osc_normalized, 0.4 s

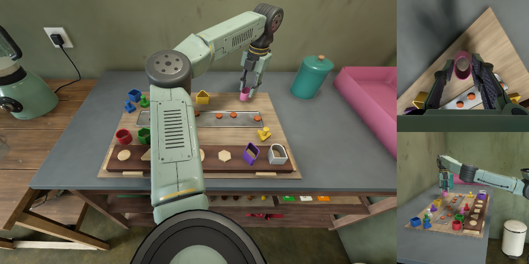R 816 -198 877, 0 1 -100, -68 -73 0, 36. Base. Head 0 50. Camera 233 0 1297, 65 0 -76, 0 -100 0

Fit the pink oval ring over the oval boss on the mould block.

[-0.352, 0.231, 0.096, 0.000, -0.006, 0.229, 0.43, 0.000, 0.000, 0.000, 0.000, 0.000]
